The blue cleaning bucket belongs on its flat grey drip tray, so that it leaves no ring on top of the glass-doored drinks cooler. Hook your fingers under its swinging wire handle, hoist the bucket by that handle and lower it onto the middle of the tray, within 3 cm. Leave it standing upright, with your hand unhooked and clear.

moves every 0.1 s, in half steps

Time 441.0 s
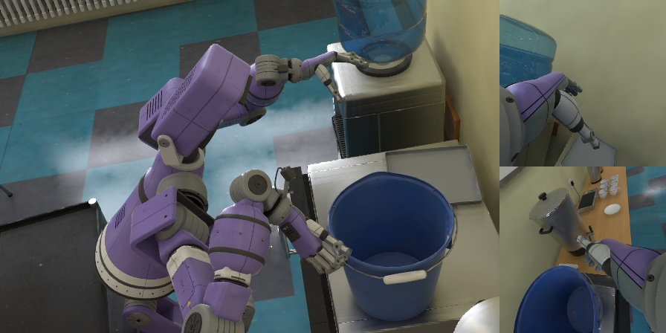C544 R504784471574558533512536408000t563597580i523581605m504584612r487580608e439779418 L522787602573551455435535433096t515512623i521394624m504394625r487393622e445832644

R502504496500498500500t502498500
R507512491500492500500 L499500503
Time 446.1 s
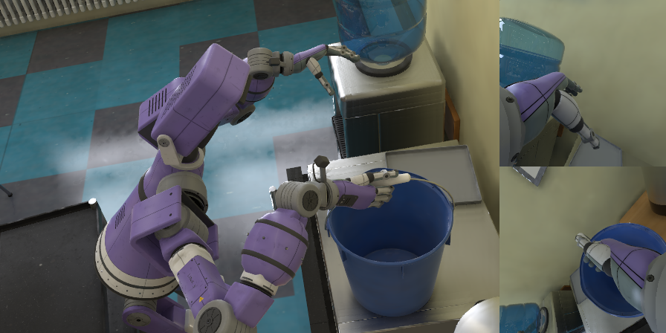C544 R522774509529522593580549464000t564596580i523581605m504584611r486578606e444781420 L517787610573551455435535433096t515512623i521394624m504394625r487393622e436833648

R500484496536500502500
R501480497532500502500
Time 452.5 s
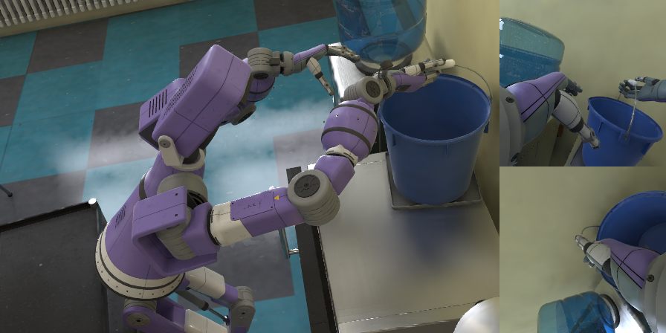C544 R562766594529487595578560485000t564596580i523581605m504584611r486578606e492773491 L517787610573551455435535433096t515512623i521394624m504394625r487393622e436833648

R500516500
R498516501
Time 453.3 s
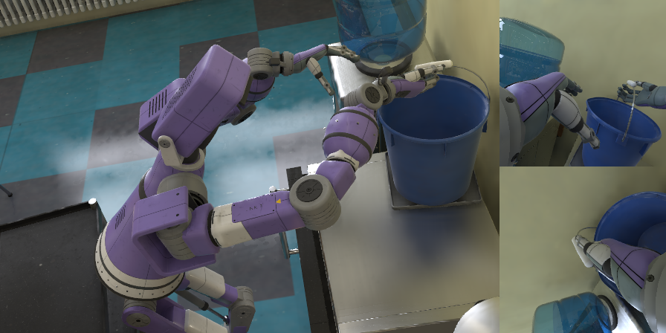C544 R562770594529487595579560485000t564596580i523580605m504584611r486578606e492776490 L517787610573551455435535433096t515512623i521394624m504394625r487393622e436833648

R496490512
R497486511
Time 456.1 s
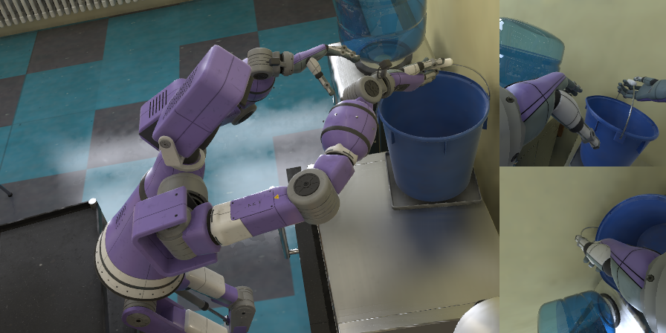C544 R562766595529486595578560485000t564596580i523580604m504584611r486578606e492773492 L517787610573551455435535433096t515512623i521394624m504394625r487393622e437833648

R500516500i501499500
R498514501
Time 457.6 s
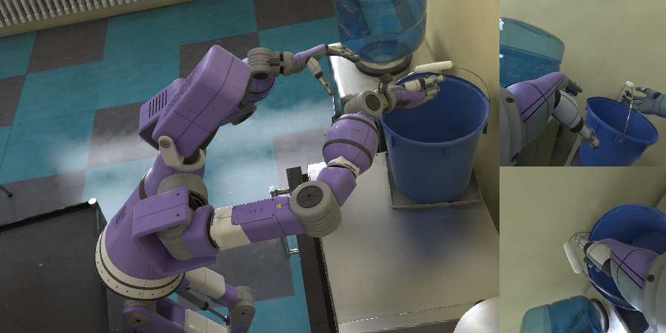C544 R561775588529494596578559480000t564596580i523580605m504584611r486578606e492776484 L517787610573551455435535433096t515512623i521394624m504394625r487393622e437833648

R475492412476500498500
R468484407478498499500
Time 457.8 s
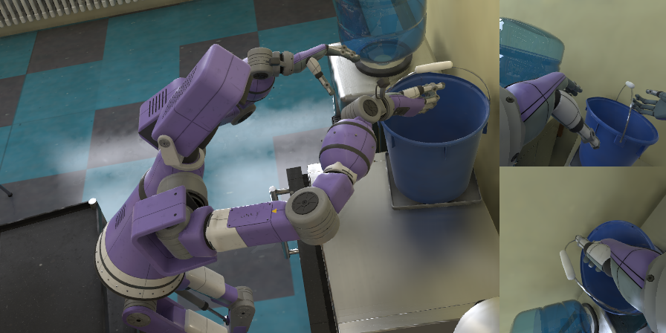C544 R559774579529502596579556475000t564596580i523580605m504584611r486578606e489771476 L517786610573551455435535433096t515512623i521394624m504394625r487393622e436833648

R465484407481498500500
R464476405481500500500 L500500500
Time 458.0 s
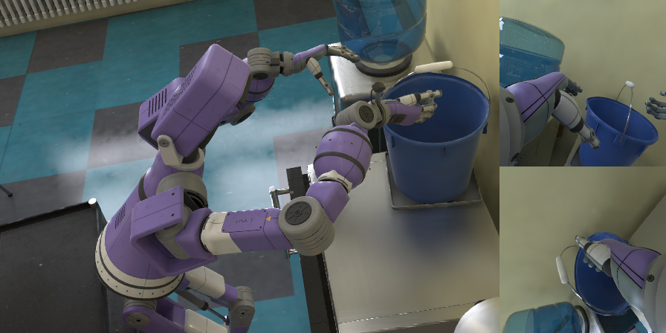C544 R555773569529508595579554471000t564596580i523580605m504584611r486578606e486769467 L517787610573551455435535433096t515512623i521394624m504394625r487393622e436833648

R466476413483500499500
R471480429486498499500e463478443
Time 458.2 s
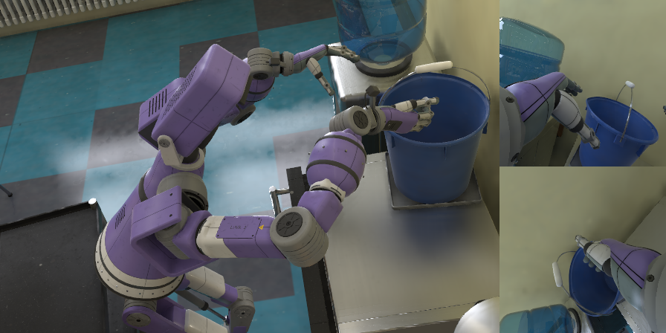C544 R551771560530514595579552468000t564596580i523580605m504584611r486578606e482767459 L517787610573551455435535433096t515512623i521394624m504394625r487393622e436833648

R479486445488498500500
R487492466493498500500
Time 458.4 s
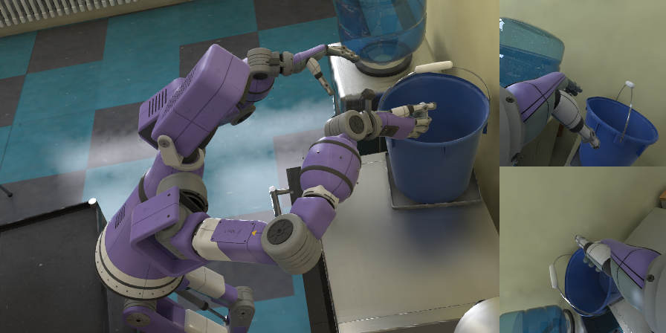C544 R549770554529518594579550466000t564596580i523580605m504584611r486578606e479765454 L517787610573551455435535433096t515512623i521394624m504394625r487393622e436833648

R494496483
hold
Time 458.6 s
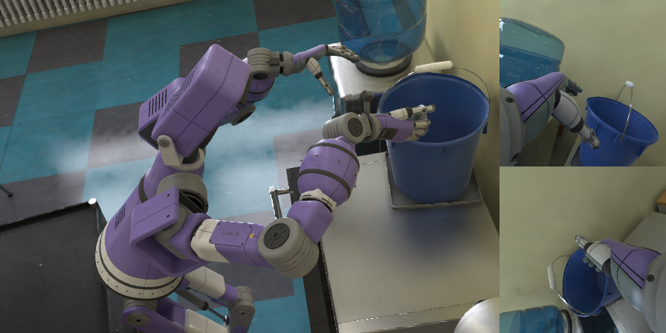C544 R548769551529519594580550466000t564596580i523580605m504584611r486578606e478765452 L517787610573551455435535433096t515512623i521394624m504394625r487393622e436833648

hold
R500500500
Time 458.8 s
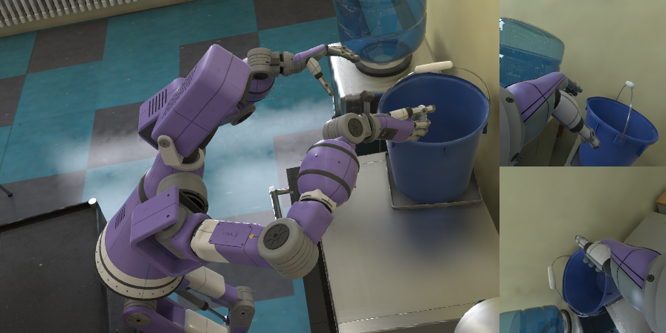C544 R548769551529519594580550466000t564596580i523580605m504584611r486578606e478765452 L517787610573551455435535433096t515512623i521394624m504394625r487393622e436833648

hold
hold
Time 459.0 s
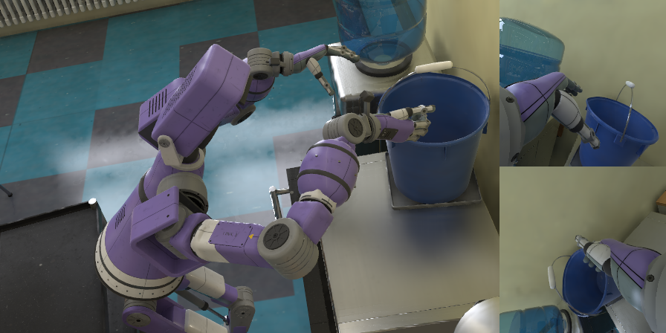C544 R548769551529519594580550466000t564596580i523580605m504584611r486578606e477765452 L517787610573551455435535433096t515512623i521394624m504394625r487393622e436833648

hold
hold
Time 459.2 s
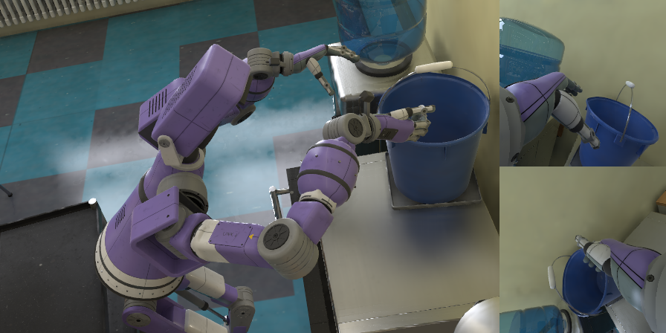C544 R548769551529519594580550466000t564596580i523580605m504584611r486578606e477765452 L517787610573551455435535433096t515512623i521394624m504394625r487393622e436833648

hold
hold
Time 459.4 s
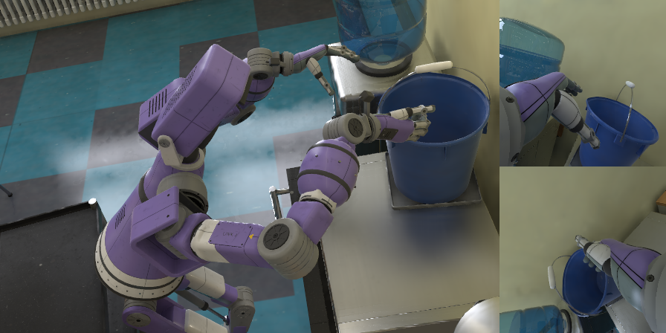C544 R548769551529519594580550466000t564596580i523580605m504584611r486578606e477765452 L517787610573551455435535433096t515512623i521394624m504394625r487393622e436833648

done
